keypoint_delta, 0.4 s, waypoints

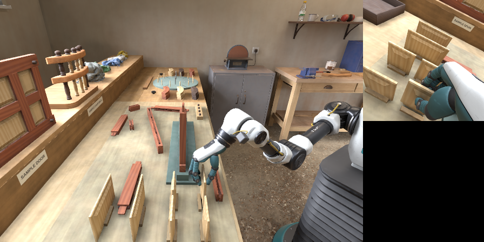R 79 473 515, -1 96 -28, -100 -2 -4, 11, tips 16 37 123, 21 63 125, 4 62 124, -12 61 121, -27 61 109. Base. Camera 598, 0 44 90, 100 -1 0

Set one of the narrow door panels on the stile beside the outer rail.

R513461634508503524530506523t501517494i500489496m500496498r500498499l500500500 B500500500
